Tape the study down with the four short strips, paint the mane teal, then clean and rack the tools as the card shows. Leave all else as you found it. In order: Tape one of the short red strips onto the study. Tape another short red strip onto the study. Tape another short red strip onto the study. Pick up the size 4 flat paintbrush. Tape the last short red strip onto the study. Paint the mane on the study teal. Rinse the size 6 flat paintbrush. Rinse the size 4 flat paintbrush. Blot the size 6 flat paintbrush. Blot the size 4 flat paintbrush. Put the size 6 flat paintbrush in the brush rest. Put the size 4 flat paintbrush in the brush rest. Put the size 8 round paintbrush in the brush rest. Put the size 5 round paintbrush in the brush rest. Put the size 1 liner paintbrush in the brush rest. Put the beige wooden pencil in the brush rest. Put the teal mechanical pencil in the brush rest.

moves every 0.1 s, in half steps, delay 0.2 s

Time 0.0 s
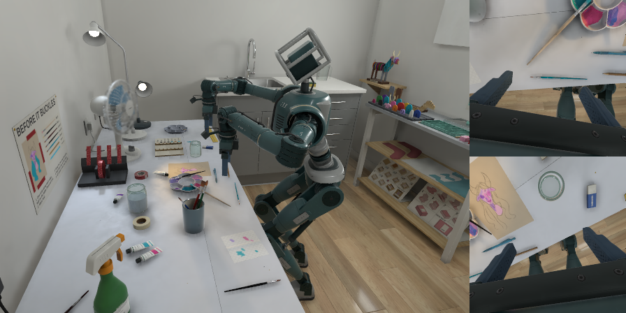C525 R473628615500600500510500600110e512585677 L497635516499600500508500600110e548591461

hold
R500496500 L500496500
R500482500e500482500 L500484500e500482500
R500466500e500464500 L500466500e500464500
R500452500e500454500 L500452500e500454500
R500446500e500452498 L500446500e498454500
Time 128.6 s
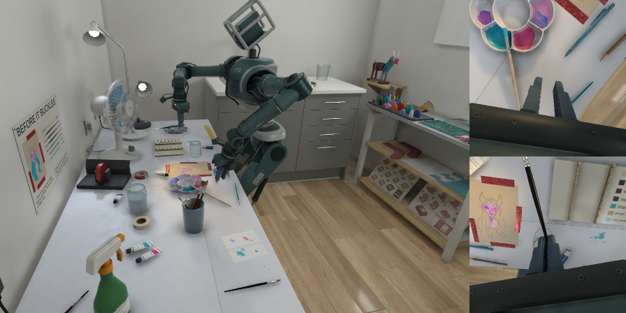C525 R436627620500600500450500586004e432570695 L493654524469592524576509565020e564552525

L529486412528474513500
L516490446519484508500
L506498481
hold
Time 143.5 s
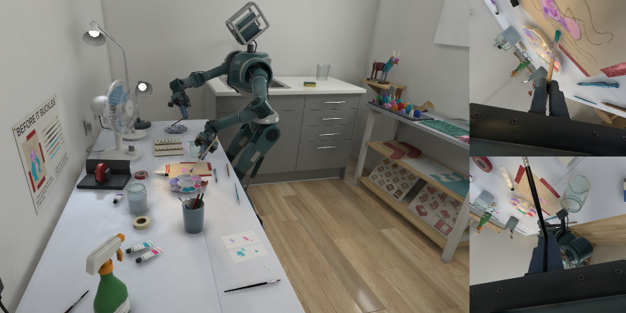C525 R441620632530564429550553569004e445591742 L468652573480539410581559508007e537592593

L552506506
L551506508
L547504509
L533494506
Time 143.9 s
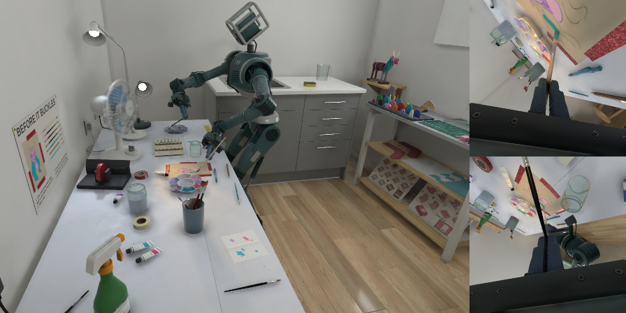C525 R441620632530564429550553569004e445591742 L478652575480539410581559508007e542587592

L516480499
L497466473
L482460446
L472472421
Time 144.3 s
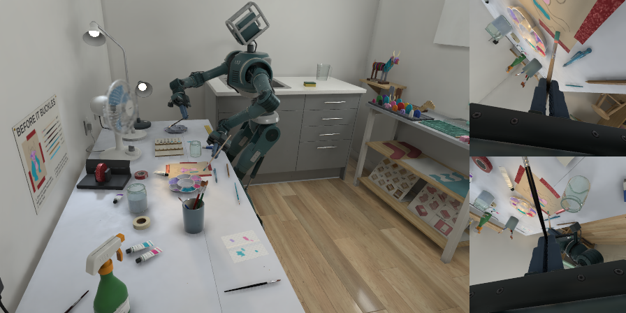C525 R441620632530564429550553569004e445591742 L482648574481540410582557508007e545582591

L472486409
L471494403
L472496401
L472498401
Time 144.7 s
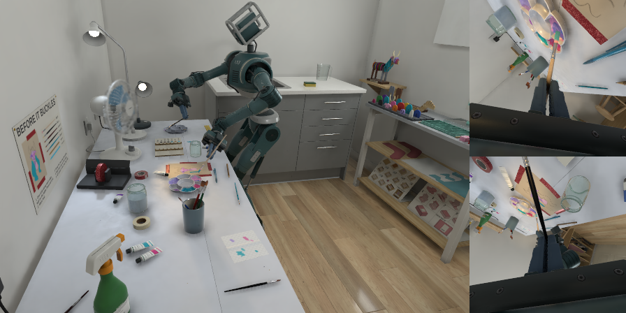C525 R441620632530564429550553569004e445591742 L476644555482540410582557509007e546578590

L472498401
L472498401502500502500
L473502407
L482520442e473518501
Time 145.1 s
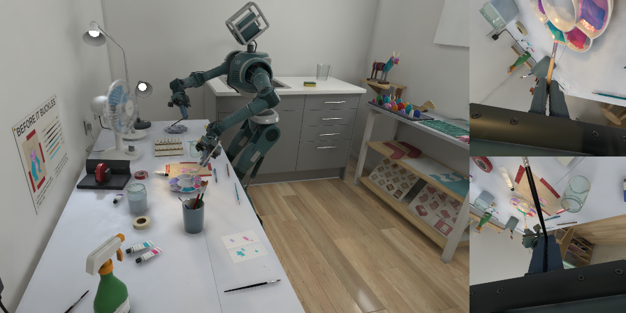C525 R441620632530564429550553569004e445591742 L471644534482540410582557509007e543580590

L492538480e475520501
L498538500e485522503
L500530502
L500516500
